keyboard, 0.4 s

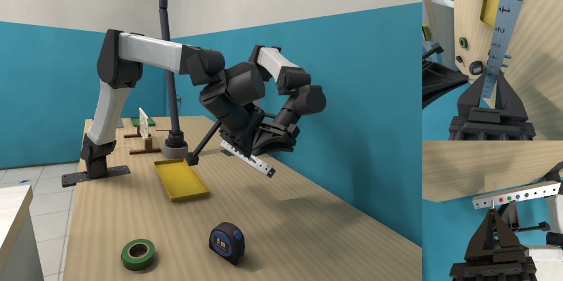R 103 214 539, 64 61 46, -55 -5 84, 9. L 126 238 614, -53 75 -41, 61 66 43, 25. Camera 384, 2 33 94, 100 -8 0

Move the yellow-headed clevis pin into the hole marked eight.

R> d3 f2 w2 x9 L> d1 f1 x10
